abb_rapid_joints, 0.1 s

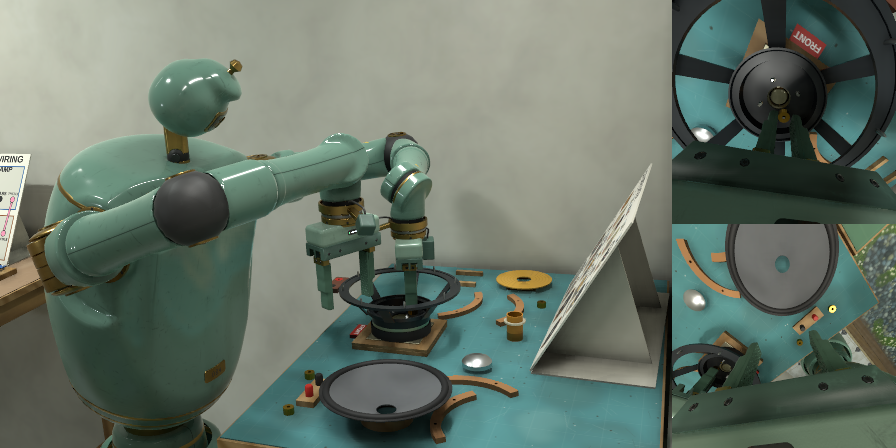R joints 126 15 -93 102 -104 106 -104, 453 -7 165, 0 0 -100, -39 -92 0, 68. L joints 111 57 -94 124 127 -108 -53, 449 231 72, 0 0 -100, -42 91 0, 18. Torso joints 190. Base. Camera 1062 -1049 616, -49 83 -27, 87 49 -7
T_ROB_R: MoveAbsJ [126.2,14.9,-93.5,102.3,-103.9,106.2,-104.2], vmax, fine, tool0;
T_ROB_R: g_MoveTo 68.0;
T_ROB_L: MoveAbsJ [111.0,56.6,-93.8,124.5,127.2,-107.8,-53.1], vmax, fine, tool0;
T_ROB_L: g_MoveTo 18.4;
Set_torso [190.3];
Set_base [0.0,0.0,0.0];

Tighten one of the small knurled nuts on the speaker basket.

T_ROB_L: MoveAbsJ [114.6,56.3,-98.0,124.3,126.8,-104.8,-26.0], vmax, fine, tool0;
Set_base [0.0,0.1,0.0];
